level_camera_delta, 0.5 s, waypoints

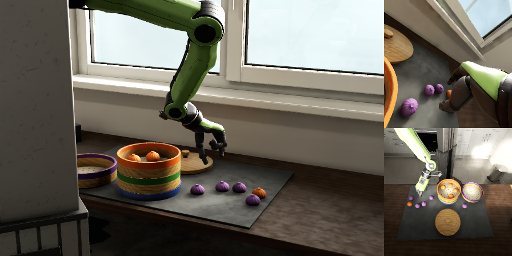R 70 533 1547, 21 97 -7, 76 -12 64, 32, tips 15 15 124, 15 79 125, 6 44 74, -10 40 66. Camera 668, 0 28 96, 100 -1 0

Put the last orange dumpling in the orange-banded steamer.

R642571484511514511499t500500500i500500500m500500500r500500500
